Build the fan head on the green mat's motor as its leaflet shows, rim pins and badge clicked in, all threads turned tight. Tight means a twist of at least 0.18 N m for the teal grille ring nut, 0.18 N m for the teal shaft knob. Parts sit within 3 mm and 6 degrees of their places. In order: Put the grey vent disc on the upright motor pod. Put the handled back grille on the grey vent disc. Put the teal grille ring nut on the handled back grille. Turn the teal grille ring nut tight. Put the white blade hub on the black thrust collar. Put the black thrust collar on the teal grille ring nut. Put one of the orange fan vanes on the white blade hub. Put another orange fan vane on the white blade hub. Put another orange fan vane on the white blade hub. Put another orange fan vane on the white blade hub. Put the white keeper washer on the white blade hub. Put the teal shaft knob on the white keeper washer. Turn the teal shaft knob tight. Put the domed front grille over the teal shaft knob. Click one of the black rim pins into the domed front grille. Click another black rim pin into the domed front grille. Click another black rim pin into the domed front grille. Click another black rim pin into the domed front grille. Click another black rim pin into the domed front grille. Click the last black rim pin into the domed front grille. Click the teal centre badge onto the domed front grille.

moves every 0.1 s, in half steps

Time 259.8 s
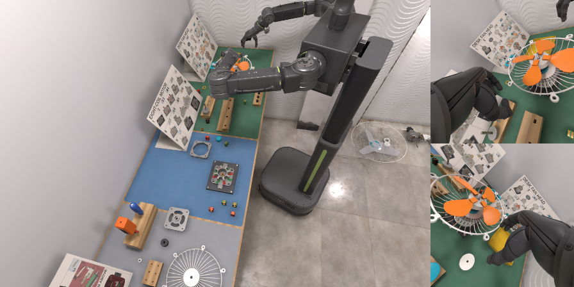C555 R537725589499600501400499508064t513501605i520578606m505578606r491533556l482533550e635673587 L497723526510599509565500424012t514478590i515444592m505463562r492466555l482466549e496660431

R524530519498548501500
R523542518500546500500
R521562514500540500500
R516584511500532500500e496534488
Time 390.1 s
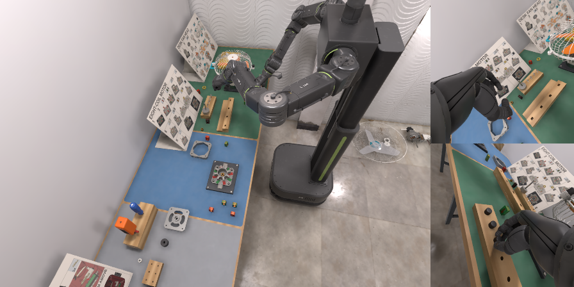C555 R549773535497600499411497455007t512528605i520549605m504548605r492533550l483534546e611689595 L494704473506599513589500455012t514478590i515444592m505463562r492466555l482466549e539650387

R502500499r500501498l500500498
R502492499
R502480499
R502464499e493474512
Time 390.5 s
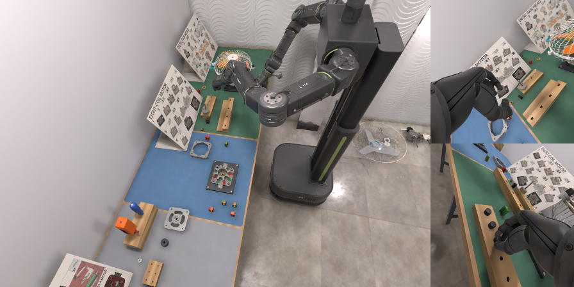C555 R549772536497600499411497455007t512528605i520549605m504548605r492534548l482534544e612689595 L494704473506599513589500455012t514478590i515444592m505463562r492466555l482466549e539650387

R502448499r499501499l500501499e494466516
R507430504
R513412511
R527404532
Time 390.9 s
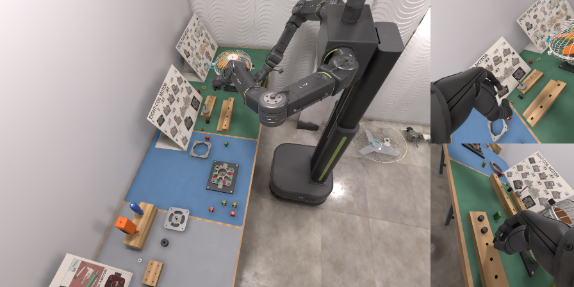C555 R549761536497600499411496455007t512528605i520549605m504548605r491535548l482535543e612682599 L494704473506599513589500455012t514478590i515444592m505463562r492466555l482466549e539650387

R539402552
R534402572500502500500r500501499
R516402583500504500500
R488402588500506500500
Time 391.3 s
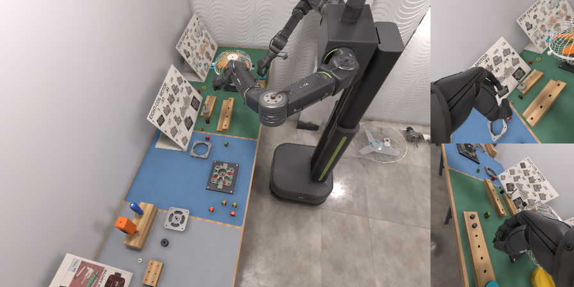C555 R554744547496600499410496456007t512528605i520549605m504548605r491536547l482535543e624667605 L494704473506599513589500455012t514478590i515444592m505463562r492466555l482466549e539650387

R463404588500508500500
R446406585498510501500
R435410583498510501500
R433414584498510501500
